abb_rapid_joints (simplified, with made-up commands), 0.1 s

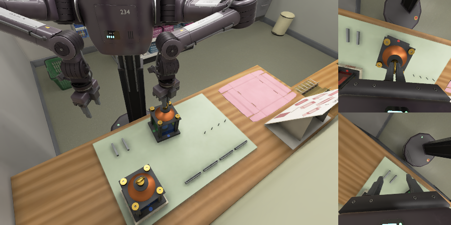R joints 116 36 -114 123 -72 12 -77, 390 -124 237, 0 0 -100, -94 33 0, 65. L joints 115 50 -117 130 -74 7 24, 366 184 221, 0 0 -100, -60 80 0, 5. Torso joints 820. Base. Camera 888 112 818, -62 11 -78, 10 99 6
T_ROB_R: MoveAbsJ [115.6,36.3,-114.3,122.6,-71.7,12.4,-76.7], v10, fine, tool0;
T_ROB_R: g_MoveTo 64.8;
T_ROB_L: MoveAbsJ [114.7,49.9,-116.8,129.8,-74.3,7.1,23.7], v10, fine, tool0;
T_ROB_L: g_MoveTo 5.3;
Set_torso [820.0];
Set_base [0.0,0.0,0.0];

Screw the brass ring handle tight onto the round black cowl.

T_ROB_L: MoveAbsJ [114.8,49.9,-116.8,129.9,-74.3,7.2,22.8], v10, fine, tool0;
T_ROB_L: g_MoveTo 0.0;
